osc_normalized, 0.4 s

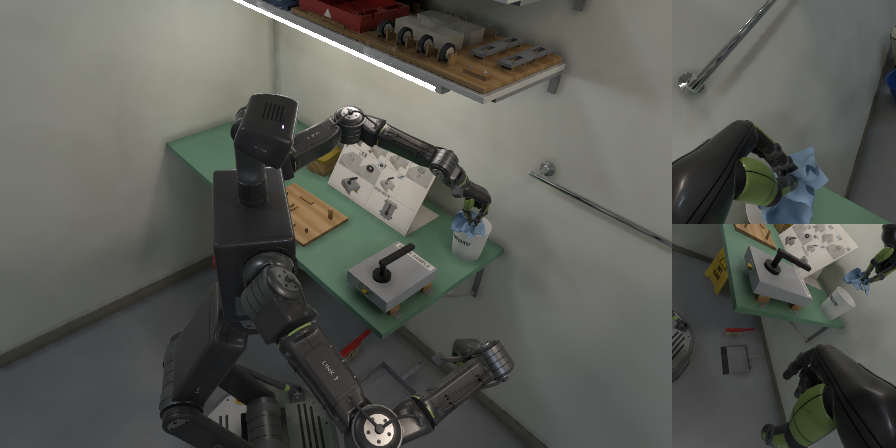R 472 -272 121, 1 0 -100, 19 98 0, 40, tips 15 9 125, 15 85 125, 6 44 74, -10 40 66, -21 39 59. L 667 154 230, 8 -3 -100, -99 15 -9, 0, tips 16 -38 125, 23 -49 125, 8 -47 125, -10 -43 56, -22 -42 51. Base. Camera 11 -914 1147, 17 76 -63, 98 -19 4

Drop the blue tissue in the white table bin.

[0.000, 0.000, 0.000, 0.000, 0.000, 0.000, 0.15, 0.000, 0.000, 0.000, 0.000, 0.000, 0.000, 0.000, 0.000, 0.000, 0.000, 0.000, 0.000, 0.000, 0.000, 0.000, 0.267, 0.456, -0.007, 0.010, 0.093, 0.174, 1.00, 0.000, 0.000, 0.000, 0.000, 0.000, 0.000, 0.000, 0.000, 0.000, 0.000, 0.000, 0.000, 0.000, 0.000, 0.000, 0.000, 0.000, 0.000]
